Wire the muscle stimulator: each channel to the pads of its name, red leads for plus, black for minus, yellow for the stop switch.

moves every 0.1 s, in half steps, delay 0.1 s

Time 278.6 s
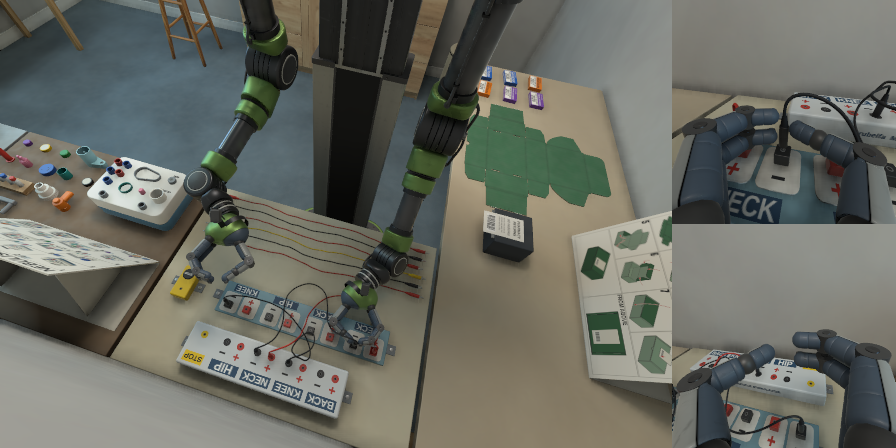C558 R446651306497507400400497503017t500482630i512517631m488517631e465612432 L520686282488505401401504512010t500514628i512487630m488487630e562614384

Lt500501500i500497500m500499500
hold
hold
L499498498t500499500i500499501
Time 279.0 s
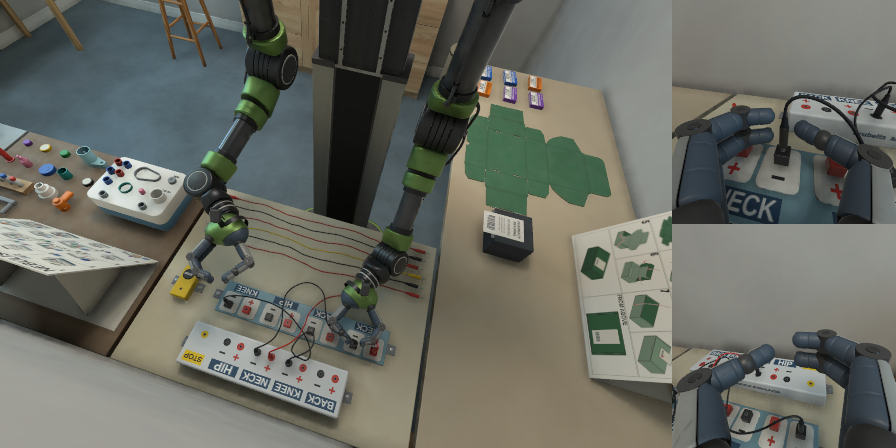C558 R446651306497507400400497503017t500482630i512517631m488517631e465612432 L520686282489507401401503512019t500519629i512482630m488483631e563614386

L501498497t500496500i500503501m500504500
Lt500495500i500504500m500505500
Lt500495500i500505500m500505500
Lt500495500i500505500m500505500
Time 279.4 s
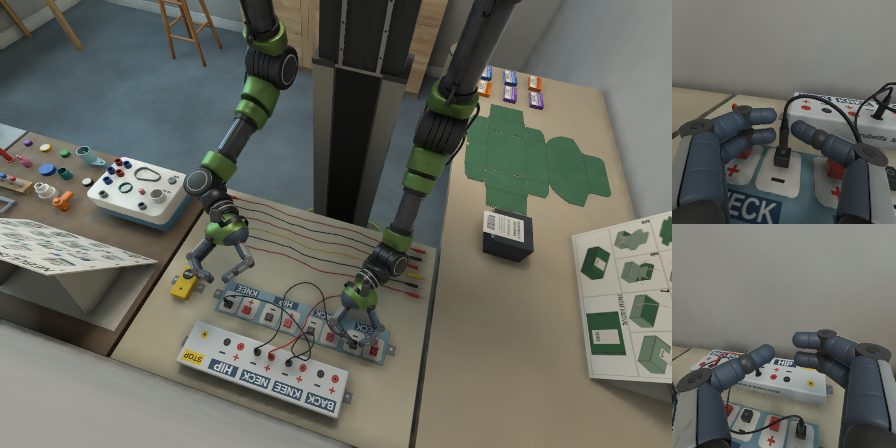C558 R446651306497507400400497503017t500482630i512517631m488517631e465612432 L520686282489507401401503512012t500515629i512485631m488486631e563614385

Lt500495500i500505500m500505500
Lt500499500i500505500m500505500
Lt500501500i500505500m500499500
Li500506499m500499499
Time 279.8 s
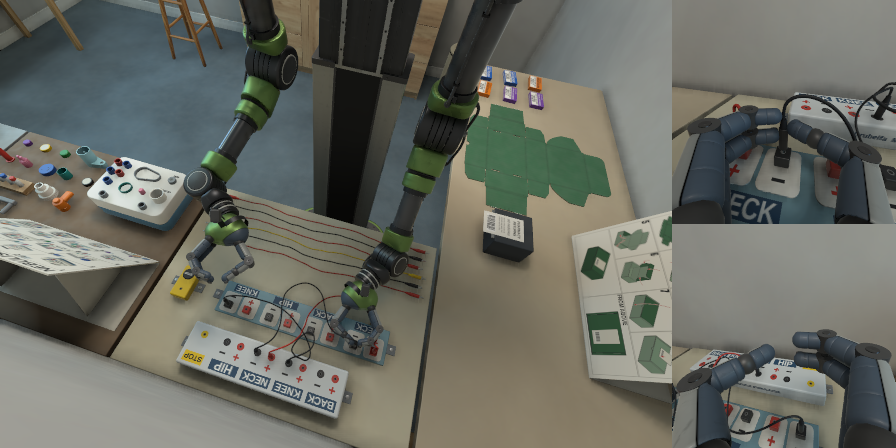C558 R446651306497507400400497503017t500482630i512517631m488517631e465612432 L520686282489507401401503512006t500512630i512490631m488489631e563614385

Lt500499499i500501499m500501499
Lt500490494i500506496m500508496
Lt500482487i500512492m500514492
Lt500480485i500514490m500515491
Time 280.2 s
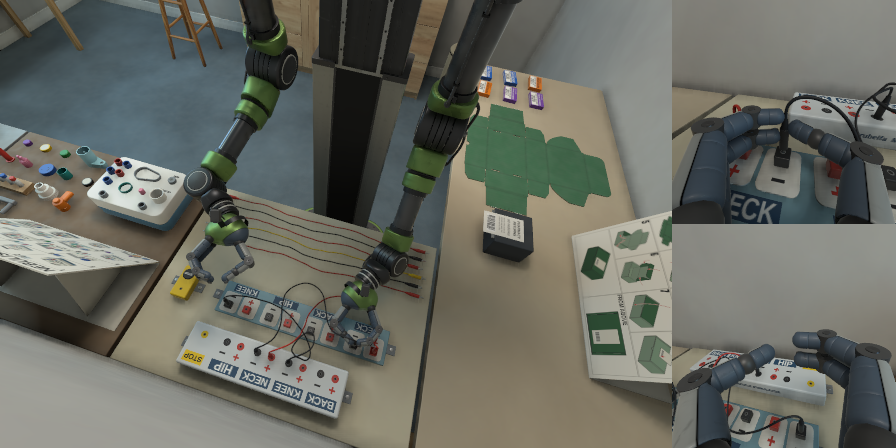C558 R446651306497507400400497503017t500482630i512517631m488517631e465612432 L520686282489507401401503512005t500513630i512492631m488490630e563614385

hold
L500504504i500514491m500515491
L501508506t500481485i500515490m500517489
L503514508
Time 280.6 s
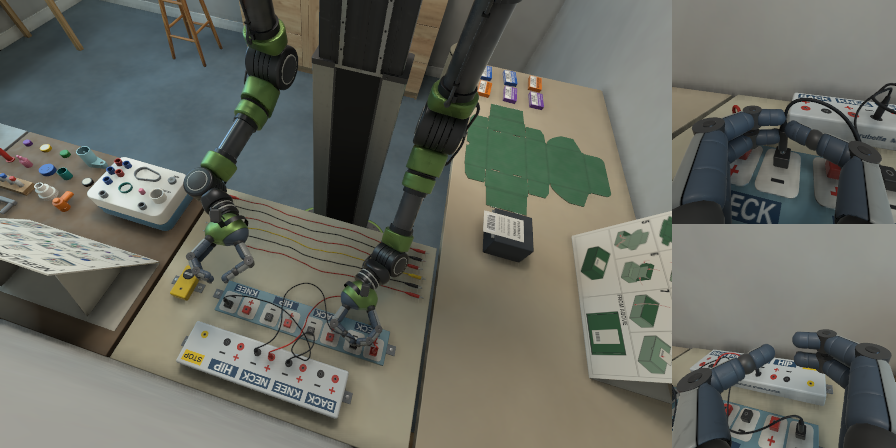C558 R446651306497507400400497503017t500482630i512517631m488517631e465612432 L520686282489507401401503512001t500509627i512493629m488490630e563614385

L504520507m500517490
L505524508t500482486
L505526508
L505522508
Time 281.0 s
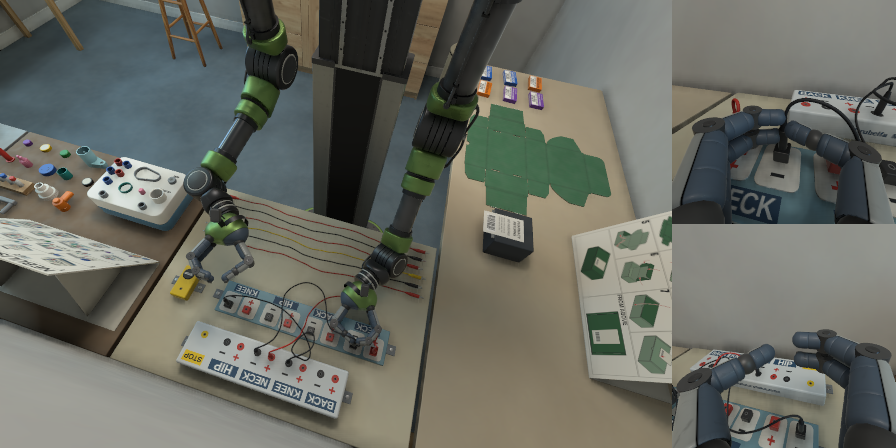C558 R446651306497507400400497503017t500482630i512517631m488517631e465612432 L520688282488506401401503512001t500509627i512493629m488490630e562614383

hold
L504514507
L503506505
L502502503t500487491i500510494m500512493
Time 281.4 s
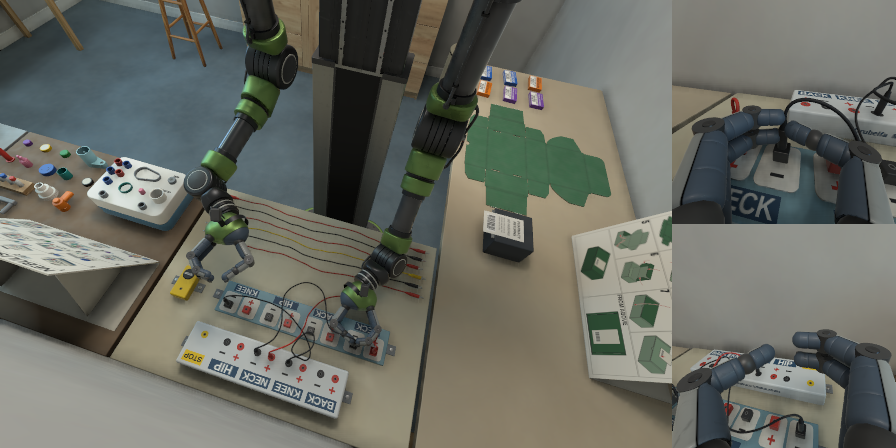C558 R446651306497507400400497503017t500482630i512517631m488517631e465612432 L520688282488505401401503512001t500509627i512492629m488490630e561614382

L504502502t500499498i500499498m500502497
L502502503t500507502i500492501m500494500
Lt500508503i500491501m500493500
L501500502t500508503i500491502m500493501
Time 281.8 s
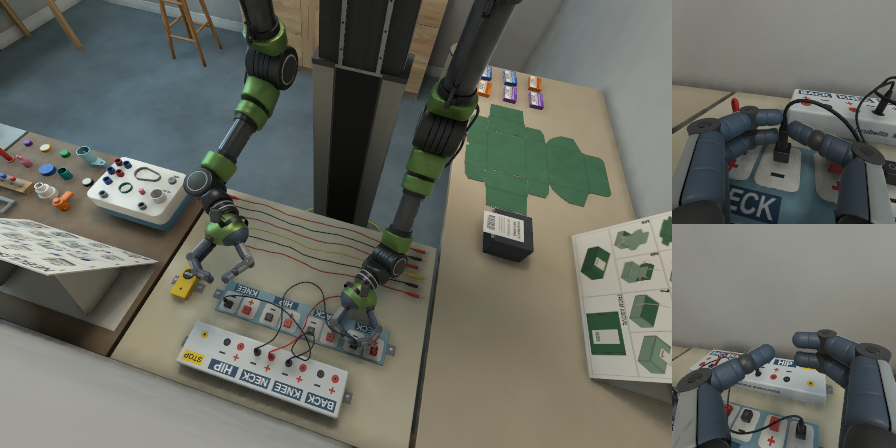C558 R446651306497507400400497503017t500482630i512517631m488517631e465612432 L520688282489507401401503512005t500512627i512490629m488489630e562614384

Li500495501m500497501
Lt500501500i500499500m500499500
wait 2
R501494502 L501494502e500494500
R501482502e500482500 L501482502e500482500
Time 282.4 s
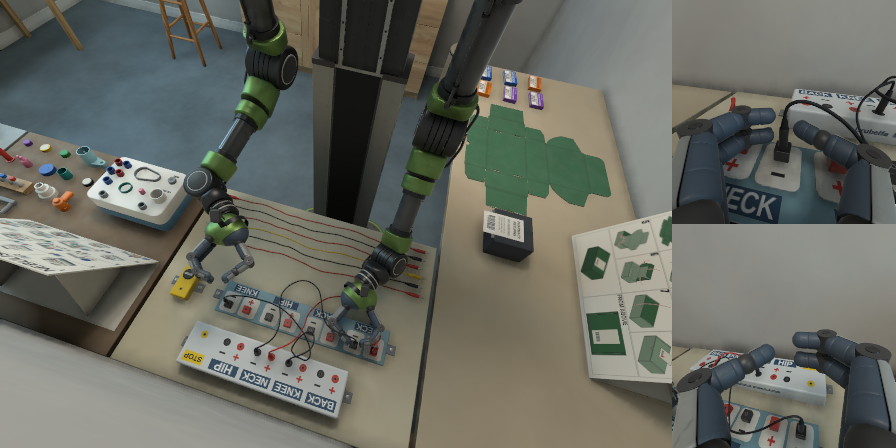C558 R446651306497507400400497503017t500482630i512517631m488517631e465612432 L520688282489507401401503512018t500518630i512483630m488483631e562614383

R501466502e500466500 L501466502e500466500
R501458502e499458498 L501458502e500456500
R501462502e499460498 L501462502e499460498
R501476502e499476498 L501476502e499476498
